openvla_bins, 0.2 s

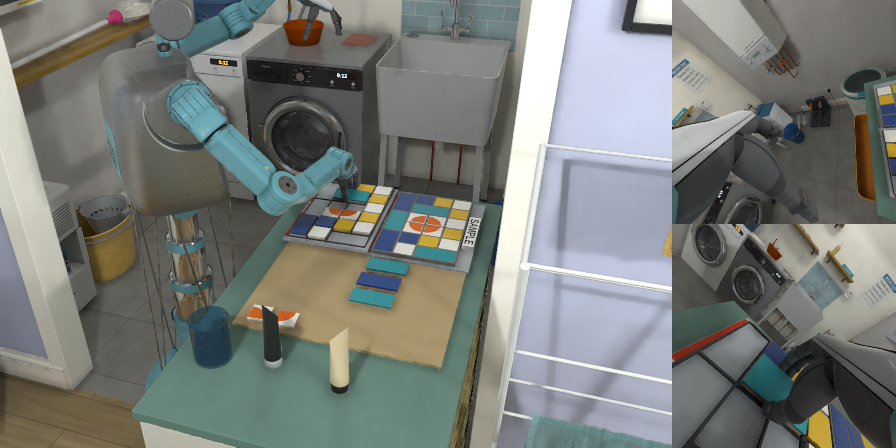R 41 -102 2150, 9 78 62, 29 -62 73, 49, tips 15 15 124, 21 78 125, 4 78 125. L -43 -603 2107, 1 85 52, -89 24 -38, 96, tips 15 12 123, 21 -106 124, 4 -106 125. Base. Camera 1084, -1 -85 -52

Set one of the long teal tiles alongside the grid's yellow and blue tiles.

128 128 129 127 128 128 91 128 119 129 128 134 129 128 132 129 128 128 128 128 128 128 255 128 128 128 128 128 128 128 128 128 128 128 128
